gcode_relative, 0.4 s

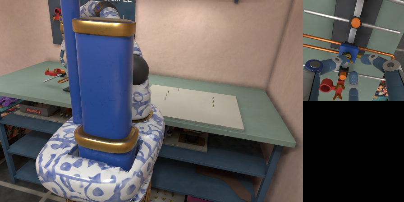R 411 485 142, -2 0 -100, -94 34 1, 32, tips 0 -23 146, 21 12 147, -21 12 146. Base. Camera -657 -234 500, 89 20 -41, 24 -97 6

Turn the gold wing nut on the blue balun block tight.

G91 G1 X2.6 Y2.9 Z-0.3 A-0.1 B0.1 C7.7 S33.3
